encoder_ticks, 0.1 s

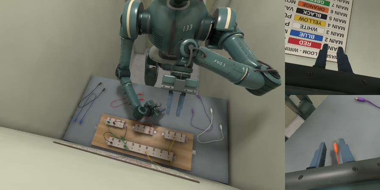R joints 31 10 -41 79 76 -101 90, 354 14 58, -53 52 -67, 69 72 1, 32. L joints 96 24 -69 114 47 -104 76, 511 58 450, 82 0 -57, 0 100 1, 22. Torso joints 455. Base. Camera 676 18 906, -41 -16 -90, -24 97 -6
2404,2164,1577,2952,2916,900,3071,32,3137,2324,1266,3350,2586,867,2908,22,455,0,0,2048

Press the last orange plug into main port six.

2404,2164,1575,2949,2913,900,3069,32,3136,2324,1266,3350,2586,868,2908,22,455,0,0,2048
